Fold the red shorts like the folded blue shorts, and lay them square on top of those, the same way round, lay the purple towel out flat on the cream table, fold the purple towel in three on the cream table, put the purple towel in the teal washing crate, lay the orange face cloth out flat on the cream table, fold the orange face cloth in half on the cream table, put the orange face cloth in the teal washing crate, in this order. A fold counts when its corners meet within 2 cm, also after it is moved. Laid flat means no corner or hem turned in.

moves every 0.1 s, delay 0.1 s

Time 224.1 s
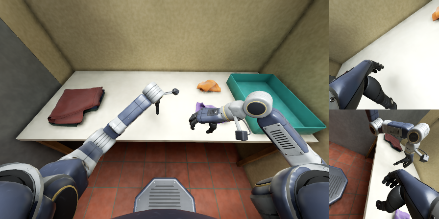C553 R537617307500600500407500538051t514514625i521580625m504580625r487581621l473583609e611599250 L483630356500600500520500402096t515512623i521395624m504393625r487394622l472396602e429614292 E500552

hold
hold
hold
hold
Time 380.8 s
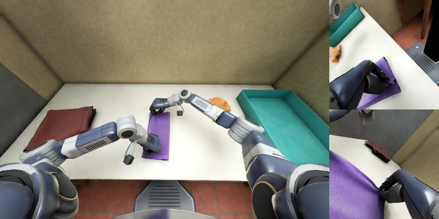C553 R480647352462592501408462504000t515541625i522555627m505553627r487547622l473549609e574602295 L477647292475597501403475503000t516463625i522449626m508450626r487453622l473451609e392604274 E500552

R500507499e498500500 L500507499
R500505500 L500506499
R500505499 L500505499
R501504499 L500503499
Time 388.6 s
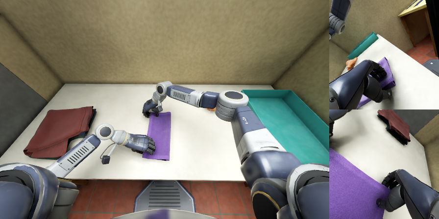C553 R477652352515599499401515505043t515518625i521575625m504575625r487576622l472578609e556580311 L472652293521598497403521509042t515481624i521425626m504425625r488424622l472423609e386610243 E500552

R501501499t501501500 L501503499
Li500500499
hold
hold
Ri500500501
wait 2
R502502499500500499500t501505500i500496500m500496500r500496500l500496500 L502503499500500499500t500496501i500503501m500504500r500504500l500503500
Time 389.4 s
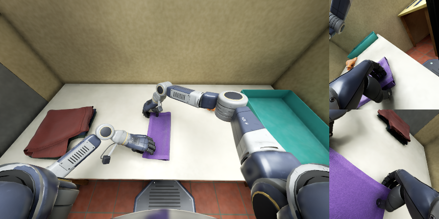C553 R476652352515599499401515505042t515518625i521575626m504575625r487575622l472578609e556580311 L472652294521598497403521509042t515481624i521425625m504425625r488425622l472423609e386610243 E500552

R503502499500500498500t500506500i500494500m500495500r500495500l500495500 L503503499500500498500t500496500i500504500m500505500r500505500l500504500
R504502499500500497500m500495500r500495500 L503503499500500497500t500495500i500504500m500505500r500505500l501504500
R505502499500500497500t500506500i500494500m500495500r500495500l500495500e497494502 L504504499500500496500t500494500i500505500m500505500r500505500l501505500
R505502499500500497500t500506500i500494500m500495500r500495500l500495500 L504504499500500496500m500505500r500505500l500505500
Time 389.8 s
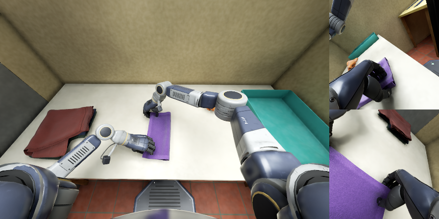C553 R477652352518598499402518505032t515523625i521569626m504570625r487570622l472573609e555579311 L472652294524597498403524509034t515479624i521429625m504430625r488430622l473427609e387611242 E500552

R504502499500500496500t500506500i500494500m500495500r500495500l500495500 L504504499499500496500t500496500i500505500m500505500r500505500
R504501499500500496500t500506500i500494500m500495500r500495500l500495500 L505504499499500496500t500495500i500506500m500506500r500505500l500505500
R504501499500500496500t500507500i500493500m500495500r500495500l500494500 L504504499500500496500t500495500m500506500r500505500l500505500
R504501499500500495500t500507500i500493500m500495500r500495500l500494500 L504504499500500495500i500505500m500506500r500505500l500506500
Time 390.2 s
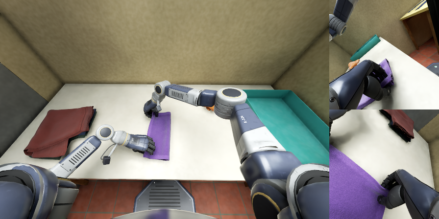C553 R479652352524597499403524505020t515528625i521562626m504564626r487563622l472566609e554577312 L474652293529596497405529509022t515473624i521435626m504437626r488437622l472434610e388612240 E500552

R504501499500500495500t500507499i500493499m500494499r500495500l500494500 L504504499500500495500t500496500i500506500m500506500r500505500l500506500
R504502499500500495500t500508499i500492499m500494500r500495500l500494500 L503504499500500495500t500496500i500506500m500506499r500505500l500506500
R504502499500500495500t500505499i500491499m500494500r500495500l500494500 L503504499499500495500i500506499m500507499r500505500l500506500
R504502500500500495500t501504499i500496499m500494500r500495500l501494500 L504504499499500494500t500496500i500507499m500507499r500505500l500506500
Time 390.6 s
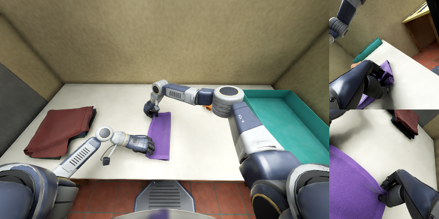C553 R480652352531595499405531505012t514530625i521556627m504558626r487557622l472557609e551575312 L475652293537593496408537509014t515469624i521440626m504442626r488443622l472442610e389614238 E500552

R505502500500500495500i500498499m500493499r500495500l501494500 L504505499500500494500t500501500i500507499r500505500l501506500
R504501499500500496500m499493499r500494500l500494500 Li500507499m500507499r500506500l501506500
Rm500493499r500494500l500494500 Lt500493498i499506498m500504498l500503500
Rm500493499r500494500 Lt502478493i499513495m501508496
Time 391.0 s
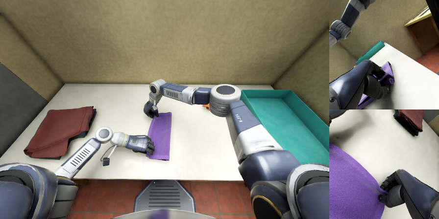C553 R480653352535593499407535505010t514530625i521556626m504553627r487551622l472551610e549575313 L476652293541591496409541509012t515470624i521442626m504444627r488448622l473448610e391615237 E500552

Rt501512497i500495498m500496498 Lt504465485i498519491m501511494
Rt503527491i499487495m500493496 Lt505462482i498521490m501513493
Rt505540482i498480491m501490493
Rt506542479i498479490m501488493 Lt504465482i498522490r500502499l500501500
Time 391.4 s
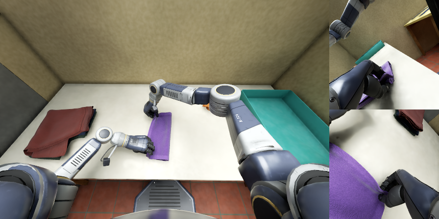C553 R481653352536593499407536505004t515533625i523553625m504552626r487547622l473549610e548575313 L476652293541591497409541509005t516465623i529447624m504444626r488449622l472448610e391615236 E500552

Lt503464482i491518492m501514493r500503499l500502500
Lt504464482m501515493
R501501500t506540479i497479490m504488494 Lt505464482i495520491r500503499
Li494521491r500504499l501501499
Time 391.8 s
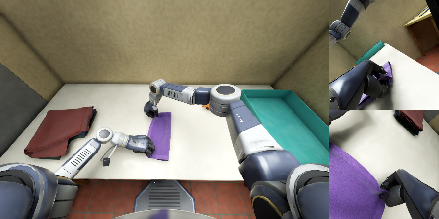C553 R481653352536593498407536505003t514534624i522553625m502551626r487547622l473549610e548575313 L476652293541591496409542509005t514464623i524445625m502444626r487449622l472450610e391615236 E500552

Lt506463482m503516493l501501500
Rm499487493 Li498523490
Lt507462481i497523489m504517492l500501500
hold
Li497524489m505517492
L500503500499500501500
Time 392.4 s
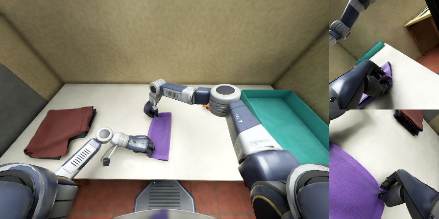C553 R481653352536593499407536505003t516534624i522553625m508552626r487547622l473549610e548575313 L476652293541591496410542509005t513464624i522445626m500444627r486450623l473451609e391615236 E500552

hold
Lt506461480m503518492r502507497
hold
R502500499 L501503499
R502499499 L501502499i496524489
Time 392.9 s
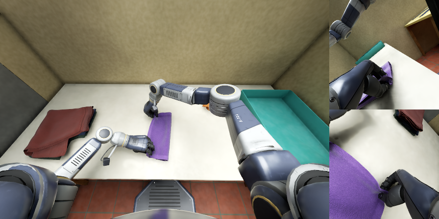C553 R481652352536593499407536505003t516534624i522553625m508552626r487547622l473549610e548575313 L476652293541591496410542509005t514465624i523446626m502445628r487452622l473451609e391615237 E500552

R503498499 L502500499
R504496499 L503498499t506460479
R505494499 L505496499m504518491
R506493499 L506494498i497524488
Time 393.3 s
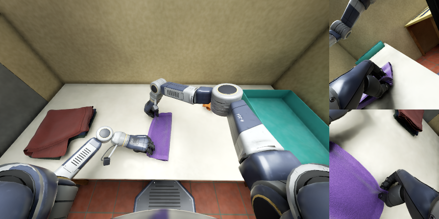C553 R482651351536593498407536505003t516534624i522553625m508552626r487547622l473549610e550574312 L477651293541591496409541509005t514465624i522446626m500446628r488453622l473451609e391615237 E500552

R507491499 L507492498t507459479
R507490499 L507490498r501505498
R507489499 L508489498
R508489498 L508489499i497525488
